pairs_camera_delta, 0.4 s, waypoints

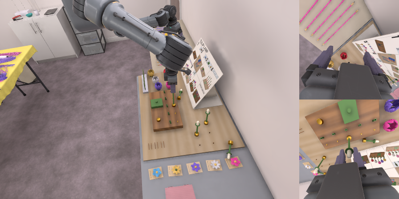R 138 -63 1053, 14 68 72, 5 -73 68, 27. L 194 -444 1306, 30 64 71, 66 40 -64, 94. Base. Camera 928, -13 -68 -72

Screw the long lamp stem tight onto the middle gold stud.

R: position x=+0 y=-1 z=-1 rotation rx=-3.6 ry=-18.2 rz=-19.3 grip=-27 | L: position x=+0 y=+0 z=+0 | base forward=+0 left=+0 turn_left=+0.0
